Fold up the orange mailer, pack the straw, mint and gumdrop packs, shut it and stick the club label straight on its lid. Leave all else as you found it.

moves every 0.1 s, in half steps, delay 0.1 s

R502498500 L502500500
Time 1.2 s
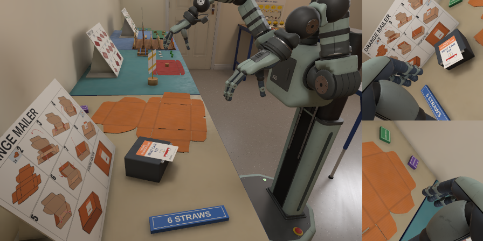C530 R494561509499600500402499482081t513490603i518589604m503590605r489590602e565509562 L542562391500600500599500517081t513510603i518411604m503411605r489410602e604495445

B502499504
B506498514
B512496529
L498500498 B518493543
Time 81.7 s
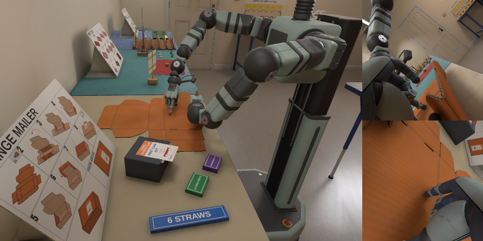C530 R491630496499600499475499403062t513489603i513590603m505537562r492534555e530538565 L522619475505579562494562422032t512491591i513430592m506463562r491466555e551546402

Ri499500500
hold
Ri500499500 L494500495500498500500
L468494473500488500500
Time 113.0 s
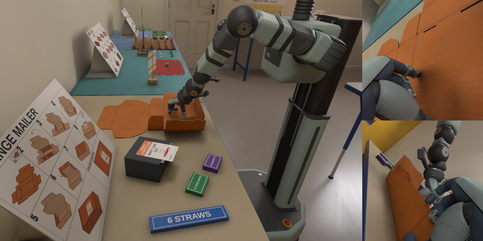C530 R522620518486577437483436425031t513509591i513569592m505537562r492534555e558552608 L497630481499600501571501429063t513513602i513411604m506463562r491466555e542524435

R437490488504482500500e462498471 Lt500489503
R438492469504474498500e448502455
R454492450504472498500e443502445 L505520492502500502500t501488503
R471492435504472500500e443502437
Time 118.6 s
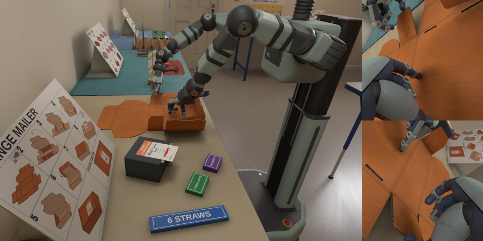C530 R470620518486598487493486401030t513509591i513568592m505537562r492534555e531540572 L497630481499600501571502429060t512512603i512415605m506463562r491466555e542524435

R506486472
hold
Lt499482504
hold
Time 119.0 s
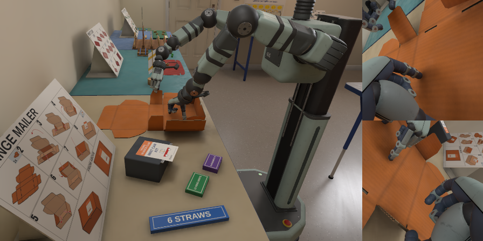C530 R470617514486598487493486401028t513512590i513568592m505537562r492534555e531538571 L497630481499600501571502430060t513512603i513415605m506463562r491466555e542524435

Rt501500500
Rt501499500
hold
Rt501499500
hold
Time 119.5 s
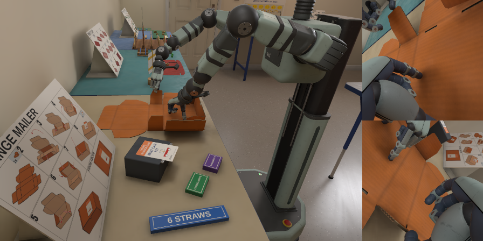C530 R470617514486598487493486401029t513511590i513568592m505537562r492534555e531538571 L497630481499600501571502430060t513512603i513415605m506463562r491466555e542524435

Rt501499500
hold
hold
Lt499481504
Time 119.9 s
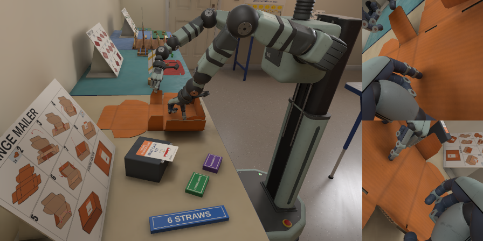C530 R470617514486598487493486401030t513510591i513568592m505537562r492534555e531538571 L497630481499600501571502430060t513512603i513415605m506463562r491466555e542524435

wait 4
Rt501501500
hold
hold
Rt501502499
hold
hold
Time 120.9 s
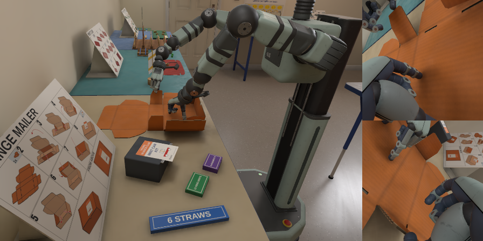C530 R470617514486598487493486401030t513510591i513568592m505537562r492534555e531538571 L497630481499600501571502430060t513512603i513415605m506463562r491466555e542524435

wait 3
Rt501500500
Lt499480504i501510502
hold
hold
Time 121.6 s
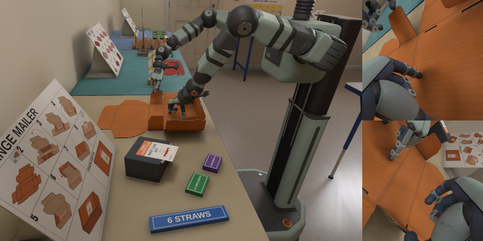C530 R470617514486598487493486401030t513510591i513568592m505537562r492534555e531538571 L497630481499600501571502430060t513511603i513415605m506463562r491466555e542524435

hold
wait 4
R496524524
R490544549
R490560549
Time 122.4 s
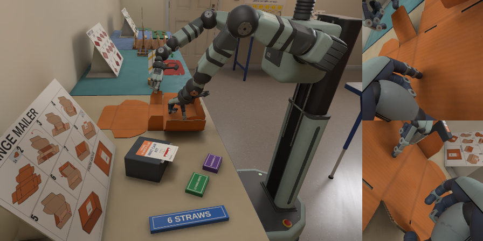C530 R469621519487598487493486401029t514511591i513568592m505537562r492534555e531541572 L497630480499600501571502430059t513511603i513415605m506463562r491466555e542524435

R493560532t499499500
R500544504
R502524482
R503506468
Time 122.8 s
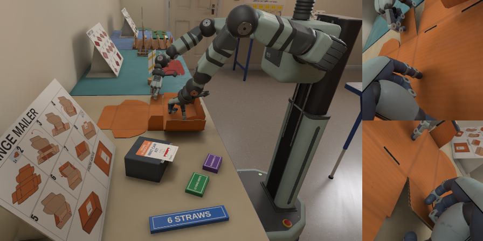C530 R468631522487598487493486401030t513510591i513568592m505537562r492534555e531549571 L497630480499600501571502430059t513511603i513415605m506463562r491466555e542524435

R503494462
R504472458
R504454454
R505450446t500501500e497470490
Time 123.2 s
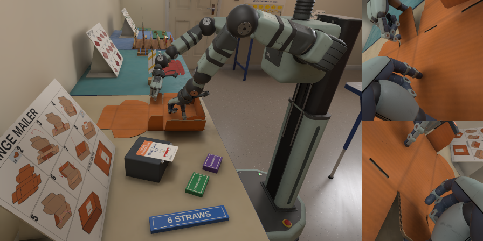C530 R469625514486598487493486401031t513509591i513568592m505537562r492534555e530544568 L497630481499600501571502430059t513511603i513415605m506463562r491466555e542524435

R506462436
R506478430 Lt499481503
R506496426
R506520432
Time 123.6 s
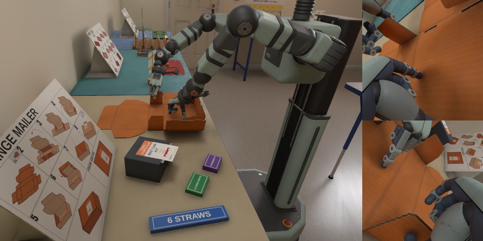C530 R471620499487598487493486401030t513510591i513568592m505537562r492534555e529542562 L497630480499600501571501430060t513511603i513415605m506463562r491466555e543524435

R505536440 Lt498482504
R504546454 Lt498483503i500510502
R503548470 Lt498484503
R501534486
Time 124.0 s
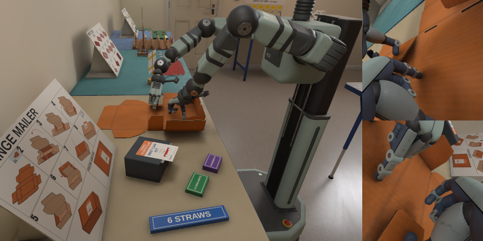C530 R471629489487598487493486401030t513510591i513568592m505537562r492534555e528549554 L497630481499600501571502430060t512512603i513415605m506463562r491466555e542524435

Rt501500500 Lt498485503
Rt501500500 Li501510502
R500508500t501502500i500498500 Lt499486503
R501486512t500503500 Lt499487503
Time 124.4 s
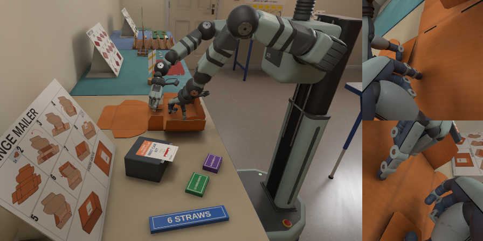C530 R471629489487598487493486401029t513511591i513568592m505537562r492534555e528549553 L497630481499600501571502430060t512512603i512416605m506463562r491466555e542524435

R500462526t501506499i501494498m500500498r500500498
R497458536t501510498i502490497m500500497
R497472536t501510498i501491497r500500497
R497480532t501510498i501491498m500500497
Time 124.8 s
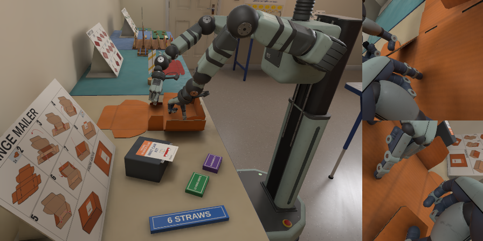C530 R471622496487598487493486401015t513520589i514558589m505537559r492534553e528543559 L497630481498600501571502430060t512512603i513416605m506463562r491466555e543524435

R497484530502498500500t501506499i501495500r500500498
R493490530508492503500t501507499i501494500m500500497r500500498
R489494531511488507500t501505499r500500498 Lt498487503i501509502
R487496531513486509500t501507499i501494499m500500497r500500498
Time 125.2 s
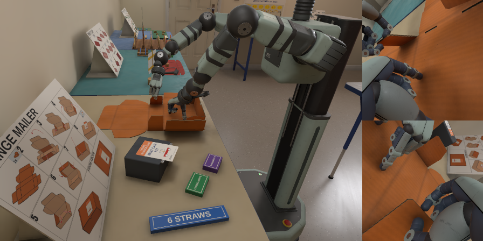C530 R470620503485598491498490400002t515529588i516551588m505537556r492534551e529539562 L497630481498600501571502429060t513512602i513416605m506463562r491466555e542524435

R489496529515484509500t500494503i499502503m500500506r500500505
R490496523513486507500t500494503i499503503
R492498517510490505500t499496502i499502502
R495502512t500499500
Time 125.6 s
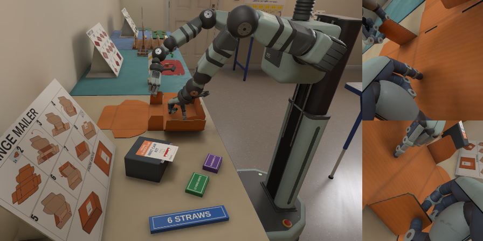C530 R467619508480598498508500400006t515526590i515552591m506537562r492534555e529537560 L497630481498600501571502430060t513512602i513416605m506463562r491466555e542524435

Rt500504498i501496498m500500499r500500499
R500500502t500503500i500498500m500500501r499500500 Lt498488503
R500500502t500504501i500496501r500500501
R500500502r500500501
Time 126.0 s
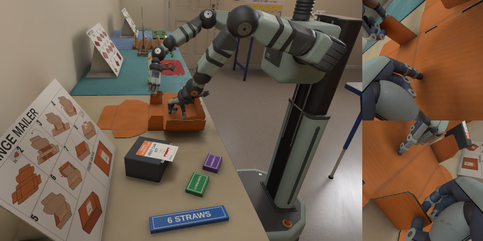C530 R467619509479598498509500400001t515529590i515549591m506537562r491534555e529537560 L497630481498600502571502430060t512513602i513417605m506463562r491466555e542524435

Rt500498501i500496501
R500502500i501495500 Li501508501
Rt500500499i500497500 Lt498488502
Rt501506498i501497498m500500499r500500499
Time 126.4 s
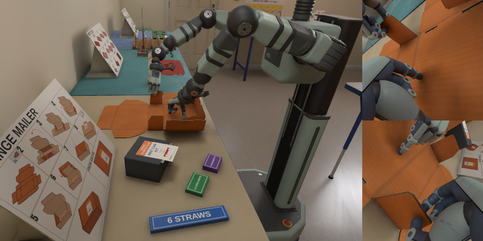C530 R467619510479598498509500400000t515528591i516544592m506537563r492534556e529537560 L497630481498600502571502430060t512513602i513417605m506463562r491466555e542524435

Rt501511495i501494495m500500497r500500497 Li501508502
Rt500501500i500499500m499500500r500500499 Lt498489502i501509502
Rt500505498i501495498m500500499r500500499 Li501510502
Rt501509495i502491495m500500497r500501498
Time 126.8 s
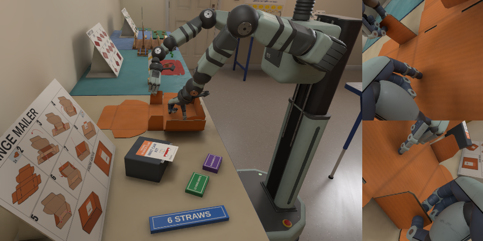C530 R467619510479598498509500400000t515530590i516543591m505537561r492534554e529537560 L497630480499600501571501430060t513511603i513415605m506463562r491466555e543524435

Rt501512493i502489493m500500497r500500498
R500502500m500500497r500500498
Rt502513493i503488492m500500497r500500498
Rr500500498 Lt498491502
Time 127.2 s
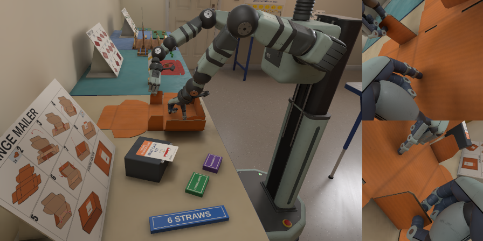C530 R467619510479598498509500400000t515531590i516542591m505537557r492534551e529537560 L497630480499600501571502430060t513511603i513415605m506463562r491466555e543524435

Rm500500497r500500498
hold
Rm500500498r500501498
hold
Rm500501498r500501498
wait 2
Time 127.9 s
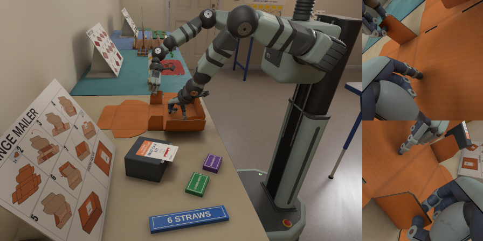C530 R467619510479598498509500400000t515531590i516542591m505538553r492535547e529537560 L497630481499600501571502430060t513512602i513416605m506463562r491466555e542524435

Lt498491502
hold
hold
Lt497491501
Lt497492501
hold
hold
R500502500 Lt497493501
hold
hold
hold
Li500509502
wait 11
R512496501500500504500 Li501509502
R524490502499500510500
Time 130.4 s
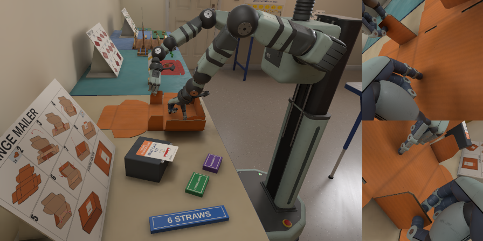C530 R467619510479598498509500400000t515531590i516543591m505538553r492535547e529536562 L497630481499600501571502429060t512512602i513416605m506463562r491466555e543524435

R532490503499500512500e513470537
R534492503499500512500
R536494503499500510500
R536498503499500510500
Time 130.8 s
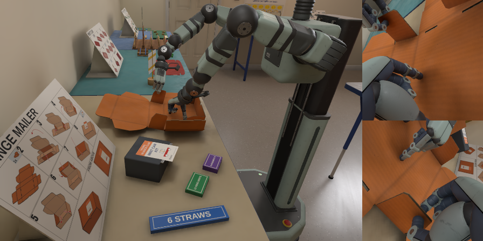C530 R473616510470595497509500400000t514531590i516543592m505538553r492535547e532529569 L497630481499600501571502429060t513513602i513416605m506463562r491466555e542524435

R538500503499500510500 Li500508501
R538502503501500510500 L505524494
R536508503501500510500
R536512503499500510500 Lt497493501
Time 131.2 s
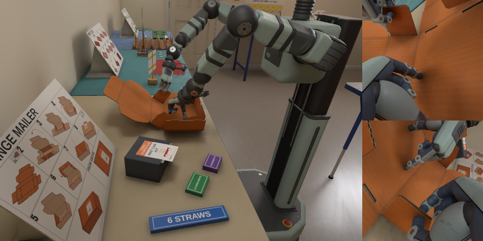C530 R479615511462592497509500400000t514531590i516543592m505538553r492535547e535526574 L497630481499600501571502429060t512513602i513416605m506463562r491466555e542524435

R536514503499500510500
R534516503499500512500 Li500509502
R532520503501500512500
R530524503501500510500
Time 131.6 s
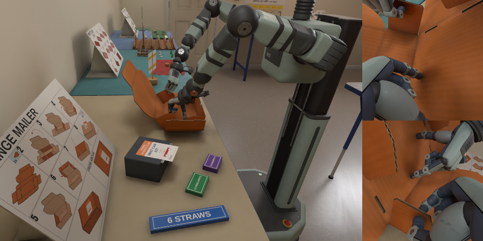C530 R486617511454588496508500400000t514531590i516543592m505538553r492535547e536526578 L497630481499600501571502429060t512513602i513416605m506463562r491466555e542524435

R528526502499498510500
R526528502499498510500 Lt498493501
R522530504499500512500e501528516
R520532502499500510500
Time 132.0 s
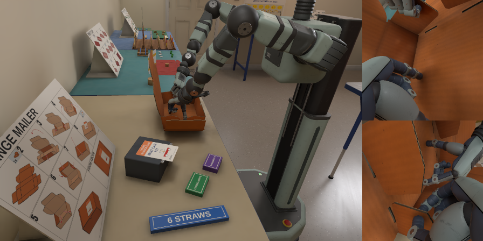C530 R491622512446584495509500400000t514531590i516543592m505538553r492535547e537529580 L497630481499600501571502429060t512513602i513416605m506463562r491466555e542524435

R514530501499500506500
R508528501502500502500
R506526503502500500500
R504520502
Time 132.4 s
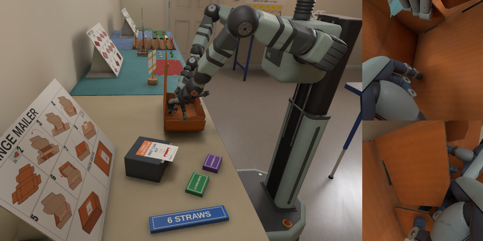C530 R493625512442581494509499400000t512531590i516542591m505538552r492535547e536532581 L497630481499600501571502429060t512513602i513416605m506463562r491466555e542524435

hold
hold
hold
Lt499493501i501509502
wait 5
Lt499492502
hold
hold
Li501508501
Lt499492501i500507501
hold
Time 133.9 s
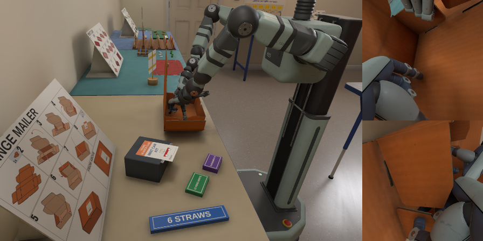C530 R493625512442581494509499400000t512531590i516542591m505538552r492535547e536532581 L497630481499600501571502429061t512513602i513416605m506463562r491466555e542524435

hold
Li500508502
Li500509502
hold
Lt499492502i500510502
hold
hold
hold
Lt499491502
Li500508501
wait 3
